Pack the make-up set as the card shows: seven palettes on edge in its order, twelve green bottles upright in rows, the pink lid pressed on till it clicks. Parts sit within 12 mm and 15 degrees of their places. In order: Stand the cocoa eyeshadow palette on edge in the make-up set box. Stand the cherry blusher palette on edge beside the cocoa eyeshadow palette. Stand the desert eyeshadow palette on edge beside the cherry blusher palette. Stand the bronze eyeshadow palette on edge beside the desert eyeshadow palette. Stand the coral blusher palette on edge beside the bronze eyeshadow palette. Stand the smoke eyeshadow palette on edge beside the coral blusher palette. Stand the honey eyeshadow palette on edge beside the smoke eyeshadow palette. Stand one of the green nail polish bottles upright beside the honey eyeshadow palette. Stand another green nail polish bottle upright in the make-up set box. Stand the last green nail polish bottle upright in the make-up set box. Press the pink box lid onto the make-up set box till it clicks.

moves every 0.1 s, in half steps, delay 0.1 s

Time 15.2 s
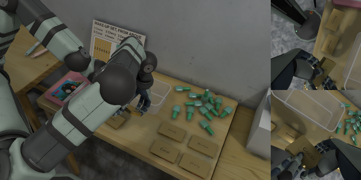C545 R494665387445571456556571544071t512496604i518580605m503579605r490579602e488587337 L485661390561567544553425540006t514470604i517451605m504452604r489454602e421566399

hold
Li500517493
R499496502
R506492500 Lt500477489m500505498
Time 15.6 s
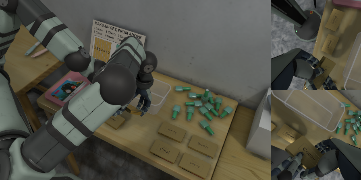C545 R494665387445571456556570544072t513497604i518582605m503582605r490582602e488587337 L485661390561567543553425540006t514470604i518450606m504452604r489454602e421566399

R529482486
R555474469e495484490 L497498503500498500500i497516493
R569476452503498497500 L499498518498486499500t500477490
R572486442508496494500 L497496537494472500500
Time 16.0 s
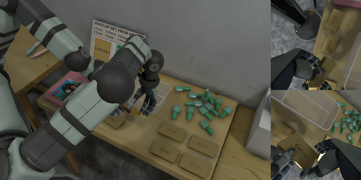C545 R501662384445571456556570544072t513497604i518582605m503582605r490582602e487585337 L485661390560567544553426541006t514470604i520451606m504451605r489453602e421566399

R570504442514492488500 L497494545491466502500
R566518447520488481500 L498494548491464502500
R560522453523486478500 L497494545491464502500
R555522456523486478500 L497494543492464500500
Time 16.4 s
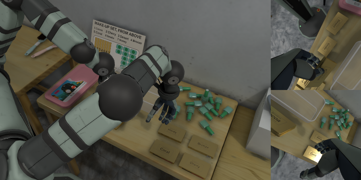C545 R517663372453580461559560554072t513497604i518582605m503582605r490582602e492583323 L484660399548570553542429556006t514471604i520451605m504452605r489453602e421567405

R547522462520486481500 L497496543492464500500
R541518468518488482500 L498498541492466500500
R540516470517490484500 L497498539491466502500
R540518470517490484500 L497498537491464502500
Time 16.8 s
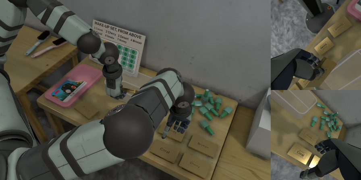C545 R529668364469591471560542568072t513497604i518582605m503582605r490582602e496585307 L484660408533574559525433569006t514471604i520451605m504452605r489453602e421568412

R538518470517490484500 L498500535492464500500
R538518470517490484500 L498500533492466500500e504518537
R540516470517490484500 L497500532491466502500m500504498r501505498e504520535
R539518468517490484500 L499500531489464501500e504516528
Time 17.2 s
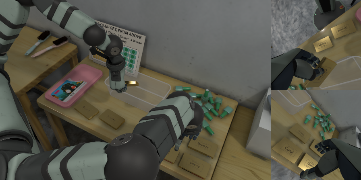C545 R539672358482597482558525577072t513497604i518582605m503582605r490582602e497590295 L483660416516578561506438578006t514471604i520451605m504452605r489453602e421571419

R538520470517488484500 L499502531492464500500e503516526
R538522470517490486500 L498502529492466500500e503516526
R533526472514492488500 L499502531492466500500
R528528477514492488500 L499502531491466502500
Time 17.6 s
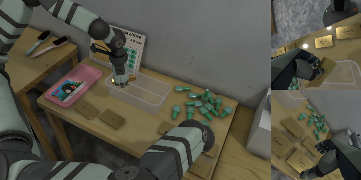C545 R548677352494600494554508584072t513497604i518582605m503582605r490582602e498597284 L483661423499582558485443581006t514471604i520451605m504452605r490453602e421574425

R520534483511494491500 L497504530491466502500
R514536489506496493500 L497502530492464500500
R506522495 L497502530492464500500
R498506499 L497502530492466500500t500477489i496516492r501506497
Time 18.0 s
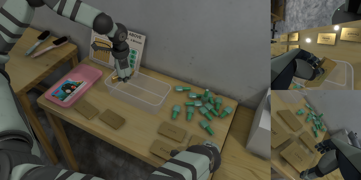C545 R554684348501600502550498586072t513497604i518582605m503582605r490582602e499604280 L483662429484585550464448577006t514471604i520451605m504452605r490453602e421577431

L497502530491466502500
L497504530491466502500
L499504531492464500500t501474487i502516493m500504498r501503498
L498502533492464500500t502471485i503518492m500505498r500502499
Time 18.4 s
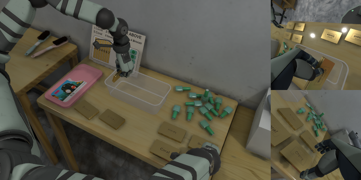C545 R554685348501600502550498587072t513497604i518582605m503582605r490582602e499604280 L482663435471588538445452569006t513470604i514451605m504452604r490456601e420580436

L497502532490466499500t502469483i502520491m500506497
L496502528492468500500t502470484i499521490
L497502518496480501500m500506497
Lt502471485i499520491r501505498
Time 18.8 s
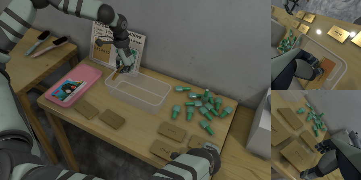C545 R554685348501600502550498587072t513497604i518582605m503582605r490582602e499604280 L482664441463590524429456555006t513470604i517450605m503452604r490454601e418583441

Lt501472486
L496498499500500500500t501473486i498519491m501505498r501505498
Lt501473487r500504498
Lt501474487
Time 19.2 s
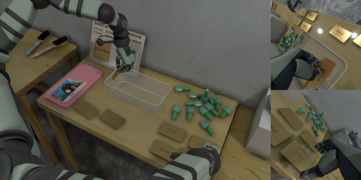C545 R554685348501600502550498587072t513497604i518582605m503582605r490582602e499604279 L482664442462590522427456553006t513470604i518451605m503452604r490454602e419584441

R497498503 Lt501474488i497518492m500505498
R497496503
hold
Lt501475488i497516492m500504498
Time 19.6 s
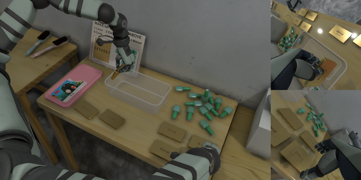C545 R554685348501600502550498587072t513497604i518582605m503582605r490582602e499604280 L482664442462590522427456553006t513471604i520452605m504451605r490453602e418584441

Lt502475489i497516493
Lt502476489
R498506501 L496512499501500496500
R497522503 L496536493501498490500
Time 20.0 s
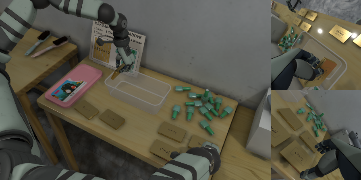C545 R554685348501600502550498587072t513497604i518582605m503582605r490582602e499604280 L482664442462590522427456553006t513471604i519452605m504451605r490453602e418584441

R496532505e510524509 L494556492501496490500
R496532505 L495564496
R498530501 L493564502e511540520
R498524501 L493558504501500498500
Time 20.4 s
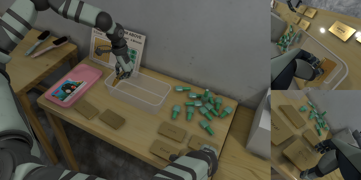C545 R554691349501600502550498587072t513497604i518582605m503582605r490582602e500608281 L482675441466592522424460551006t513471604i519452605m504451605r490453602e418588445

R498522501 L490546505
R498520501 L488530505
R496516499 L491516503
hold
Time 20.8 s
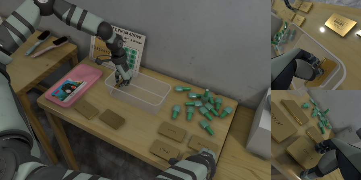C545 R554697349501600502550498587072t513497604i518582605m503582605r490582602e501610282 L480685442467592522424460551006t513471604i519452605m504451605r490453602e419594449

hold
R498500499
Rt500500501
Lt503476489
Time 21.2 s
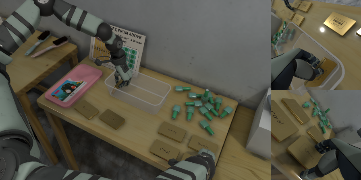C545 R554698349501600502550498587073t513497604i518582605m503582605r490582602e501611283 L480686442467592522424460551006t513471604i519452605m504451605r490453602e419594449

hold
hold
hold
Rt500502500i500496500m500496500r500496500 Lt501487496i498509497m500502500r501503499
Rt500505499i500493500m500493500r500494500 Lt499500500i500501500m500501500r500500501
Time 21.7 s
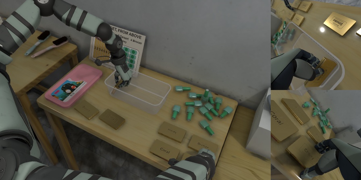C545 R554698349501600502550498587072t513497605i518582605m503582605r490582602e502611283 L480686442467592522424460551006t513471604i519452605m504452605r490453602e419594449

Rt500508499i500490500m500490500 Lt500501500i500499500m500499500r500499500
Rt500511500i500495500m500495500r500494500
Rt500506500i500496500m500495500r500495500 Lt500500499i500499499m500498499r500499499
Ri500499500m501500500 L500500500i500499500m500498500r500498500
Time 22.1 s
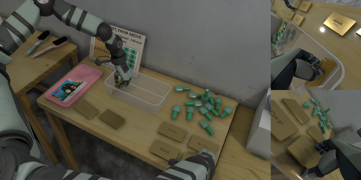C545 R554698349501600502550498587060t513501604i518573605m503573605r490575602e501611283 L480686442467592522424460551010t513473605i519450606m504450605r490452602e419594449

Rt500511501i500495500m500498500r500494500 Lt500504500i501495500m500495500r500495500
Rt501520500i500490500m500496500 Lt500506500i500493500m500494501r500492500
Rt501528498i499487499m500494499r500497500 Lt500504501i499495500
Rr500497500 Lt500502500m499498500
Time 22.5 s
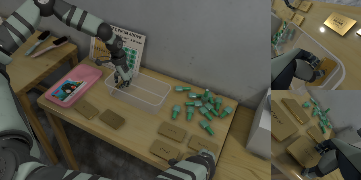C545 R554697349501600501550498587056t513502604i518571605m503572605r490571602e501610283 L480686442467592522424460551018t513476604i520446605m504446605r490447602e419594449

Rt501527497i500488499m500494499 Lm499499500
Li499500500
hold
hold
R498494501 L491494502503492505500
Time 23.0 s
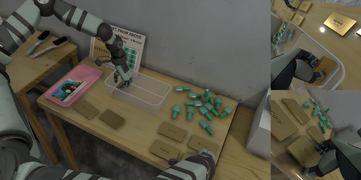C545 R554697349501600501550498587055t513503604i518570605m503571605r490571602e502610283 L480686442467592522424460551022t513478604i518443605m503444605r490443602e419594449

R498486501 L484490504507486511500
R498478499 L482492505507490512500
R498474499t500524497 L481494507505498510500
R498472501 L483484507
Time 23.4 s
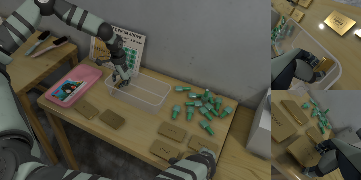C545 R554695349501600502550498587054t513504605i518571605m503571605r490571602e501609282 L478685443460589523423454545022t513478604i518443605m503443605r490443602e420593447

R498468501 L488468505503500503500
R496462501t500523498i499488499 L495450503
R496456499t500521498i499489499m500495499 L499438496499502502500
R494454500t500520498i500490499r500497500 L496438484502512501500
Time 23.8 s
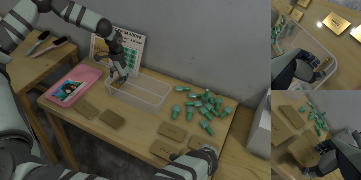C545 R554689349501600502550498587055t513504604i518571605m503571605r490571602e500606281 L475678444457587525425450543022t513478604i518443605m503443605r490443602e419588445

R490456505498500501500t499519499 L491448474504522501500
R481460513494502505500 L487464467506530500500
R471466519491506508500m500496500 L486478462508536500500
R463474524489506509500 L486482462508538500500e500482479
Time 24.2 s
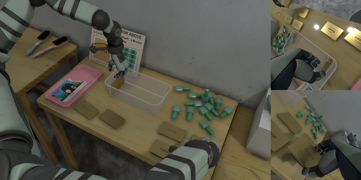C545 R552680350500600500551500586055t512503604i518571605m503571605r490571602e498601281 L475667439461586534432449553022t513478604i518443605m503443605r490443602e416581440

R460480528489506509500t500521498m500495499 L484482462508536500500
R458484529488508511500t500522498i499489499 L484484462506536500500
R456486528488508511500 L484484462506536500500
R456490528486508511500 L482484461508536502500
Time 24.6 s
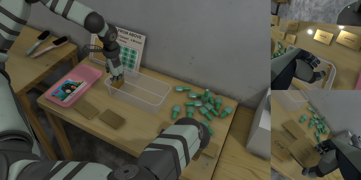C545 R544676356492599492555511583055t512504604i518571605m503571605r490571602e498595286 L472664431473583548449445566022t513478604i518443605m503443605r490443602e415576436

R458490529486508511500e502484540 L482482463508536502500
R458488529488508511500 L484482464508538500500
R456490528488506511500 L484484464506538500500
R456490528488506511500t500521499m501495500 L484484464506536500500
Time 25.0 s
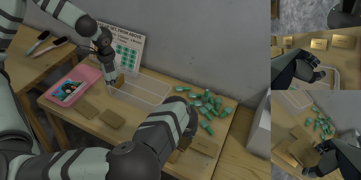C545 R535674361483597483558524578055t512504604i517571605m503571605r489571602e498591295 L470660423487580559470440574022t513478604i518443605m503443605r490443602e414570430

R456488528488508511500 L484482464508536500500
R456490528486508511500 L484482464508536500500
R456490528486508511500t500522498m500494499 L484484462508536500500e494486479
R458490529488508511500t501525497i500487499 L488486463506536500500
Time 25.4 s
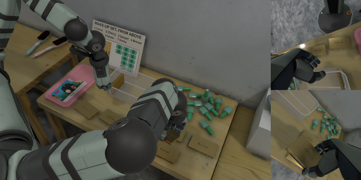C545 R525672367474593475560536572055t512504605i517571605m504571605r489571602e496587304 L467656416504576564491436576022t513478604i518443605m503443605r490443602e411566424

R458490529488506511500 L492488464506536500500
R458490527488506511500 L494490463508536502500
R456490527489508509500m500493499 L499492460508538500500
R456490528489508509500t500523498 L504494459508538500500
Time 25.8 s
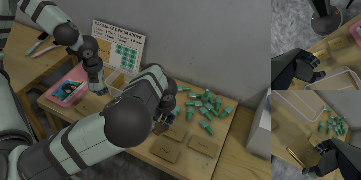C545 R516670373465588468560547565054t512504604i517571605m503572605r489571602e495585314 L466653407522573565512432572022t513478604i518443605m503443605r490443602e410563419

R458490529486508511500 L510496459508536500500
R458490529486508511500t500521498i500488499m500494499 L517500457506536500500
R456490527488508511500 L523502457506536500500
R456492527488506511500 L526504456508536500500
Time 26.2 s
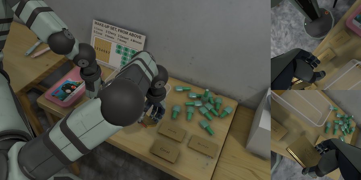C545 R507668379456582463559558556055t512504605i517571605m503571605r489571602e492584325 L470653398540569560532428562022t513478604i518443605m503443605r490443602e412561411

R456492527488506511500 L528506454508536500500
R456490527488508511500 L530506455508536500500
R461490526489508509500 L527504460506534500500
R475494515492504506500 L516502475504522499500
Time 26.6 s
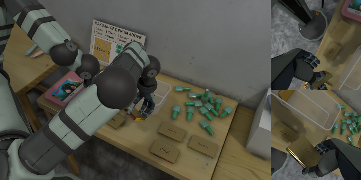C545 R497666385447574458557567547055t512504604i517571605m503571605r489571602e488584334 L477654388555566551547425547022t513478604i518443605m503443605r490443602e416562401

hold
hold
R498500499
hold
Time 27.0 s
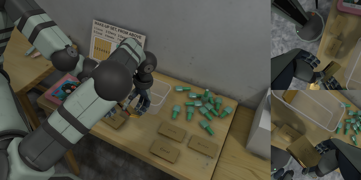C545 R494665387445571456556571544055t512504604i517571605m503571605r489571602e486584338 L479654385559565547551424540022t513478604i518443605m503443605r490443602e417563398

hold
L496500499
R499500498
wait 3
L510510509498502501500e516512515
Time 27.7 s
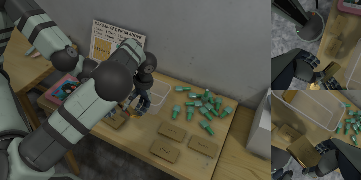C545 R494665387445571456556570544055t512504604i517571605m503571605r489571602e486584337 L479654385559565547551424541022t513478604i518443605m503443605r490443602e417563398

L520520516496504501500
L520524518
L514520515
L512516510
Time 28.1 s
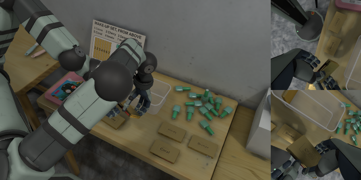C545 R494665387445571456556570544055t512504604i517571605m503571605r489571602e486584337 L483658388560567544553426541022t513478604i518443605m503443605r490443602e421566400

Rt499521498 L510514509
L505510506
hold
hold
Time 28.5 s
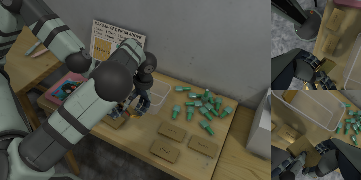C545 R494665387445571456556570544055t512504604i517571605m503571605r489571602e486584337 L485662389560567544552425541022t513478604i518443605m503443605r490443602e423568401

L498498499
Lt500499500i500502500m500502500r500501500
Lt500496500i500505500m500505500r500504500
Li500505500
Lt500496500i500505500m500505500r500504500
Lt500497500i500505500m500505500r500504500
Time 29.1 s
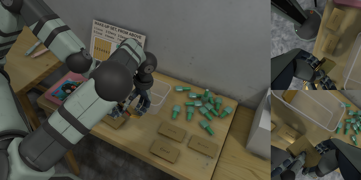C545 R494665387445571456556570544055t512504604i517571605m503571605r489571602e486584337 L485662389560567544552425541014t513475604i518448605m503448605r490447602e423568401

Lt500497500i500505500m500505500r500504500
Lt500497501m500500499r500504500
Lt500494498i500504498m500502498r500506500
Lt502479491i499512495m501506497r500507499
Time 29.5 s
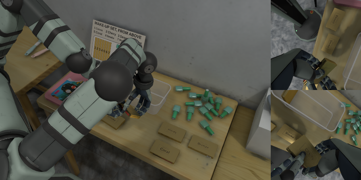C545 R494665387445571456556570544055t512504604i517571605m503572605r489572602e486584337 L485662389560567544553425541010t513473605i518451606m503450605r490451602e423568401

Lt504468482i499519490m501511495r500505498
Lt504467481i499520490r501507497
Lt504467481i499521489m500511495
Lt504466481i500522489
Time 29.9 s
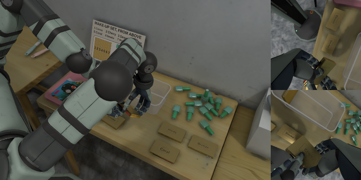C545 R494665387445571456556570544055t511504604i517571605m503571605r489572602e486584338 L485662389560567544553426541006t513470603i516452605m504452604r489452602e423568401

Lt504468482i499521490
Lt504469483i499519491m501510496r501506498
Rt500515500i500492500m500496500r500497500 Lt503473486i499517492m501508497r501505498
Rt500505500i500497500m500499500r500499500 Lt503474488i499516493
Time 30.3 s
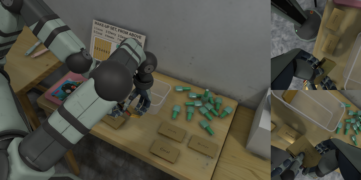C545 R494665387445571456556570544055t511504604i517571605m503571605r489572602e486584338 L485662389560567544553426541006t513471604i517452605m503452605r490452602e423568401

R498498499t500499500i500501500m500501500r500501500 Lt502476489i501515493m501507497
R499496502 Lt502477490i500515494r500504498
R506492500i500501500m500501500r500501500 Lt501478490i496513494
R529482486t500499500i500501500m500501500r500501500 Lt501479491i498513495m500506498
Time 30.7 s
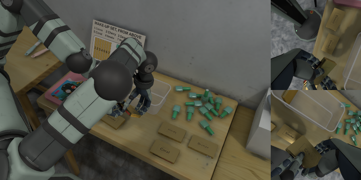C545 R495665387445571456556571544058t512502604i517573605m503573605r489573602e486584338 L485662389560567544553425541006t513471604i517452605m504452605r490453602e423568401

R553472470t500498500i500503500m500503500r500503500 L498498501498498499500r500502499
R561474456506500495500t500494500i500507500m500507500r500508500e511492470 L497496516496486501500t501478491i499515494
R555480448509498492500i500508500m500508500r500508500e519492449 L498494535493472502500
R542488452513494485500t501497500r500506500e520490433 L500494542491466502500t501480491
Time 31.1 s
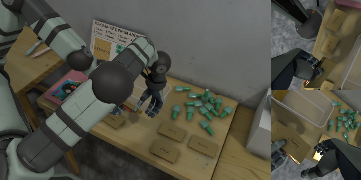C545 R506660380446573458557568546067t512498604i518578605m503578605r489578602e487582334 L485661392556568547550427546006t514471604i516451606m503452605r489453602e423568402

R525494466519492479500t501500500 L499494544492464500500
R514496473522492475500 L499492544492464500500t500481492i502515494
R509496476522492475500 L500492542492466500500
R505498483519494479500 L501494540491466502500
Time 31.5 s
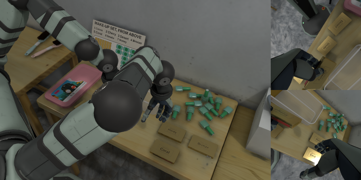C545 R513660373461586467563551558072t513497604i518582605m503582605r489582602e490580317 L485660402542571556535430562006t514471604i518451606m503452605r489453601e423569409

R503500489515496484500 L501496538491466502500
R503500489514496488500 L501498538492464500500i497513494
R503498489512494487500 L500498535492464500500
R502498486513494485500 L499498531491466502500
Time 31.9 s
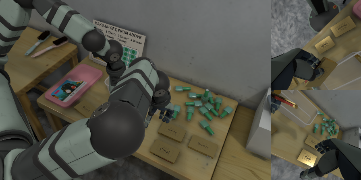C545 R514660370472593477567536565072t513497604i518582605m503582605r489582602e491579305 L485660410526575561517435574006t514471604i519452605m503452606r489453602e423571415

R502498486513496485500 L499498531491466502500
R502500486512496487500 L501498532492466500500
R503500489512494487500 L502500530492464500500t500479491i499514494r501503499
R503500489513496485500 L500502529492464500500
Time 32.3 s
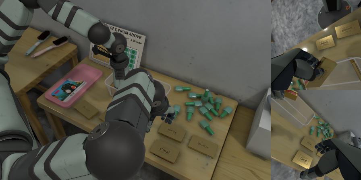C545 R516660367483597485567522571072t513497604i518582605m503582605r489582602e491581296 L485660417509579560498440580006t514471604i518452605m503452606r489453602e423573421

R502500488513496485500 L500502529491466502500e505522531
R502500488512494487500 L500502527491466502500
R503500489512494487500 L500500527492466500500
R504500487513496485500 L500500529492466500500
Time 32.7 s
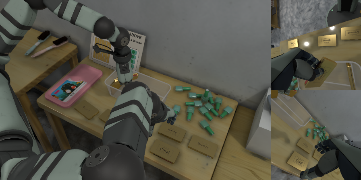C545 R517660365494600495566508575072t513497604i518582605m503582605r489582602e491583287 L486661423493583555477445580006t513471604i518452605m503452606r490453602e424577427

R502498488512496487500 L500502529492466500500
R500498494509498492500 L500502529492466500500
L500502529491464502500
L500502529491464502500
